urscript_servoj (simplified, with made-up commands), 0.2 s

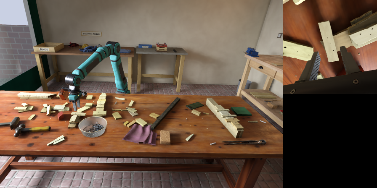R joints 23 14 94 0 72 74, 733 -283 850, 0 0 -100, 99 -12 0, 43. Base. Camera 1891 183 1543, -90 1 -44, 0 100 4
servoj([0.3983, 0.2501, 1.6362, -0.0015, 1.2539, 1.2920])
rq_move(155)
set_base([0.000, 0.000, 0.0000])

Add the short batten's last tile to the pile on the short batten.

servoj([0.3945, 0.2599, 1.6758, -0.0004, 1.2047, 1.2954])
rq_move(165)
set_base([0.000, 0.000, -0.0001])
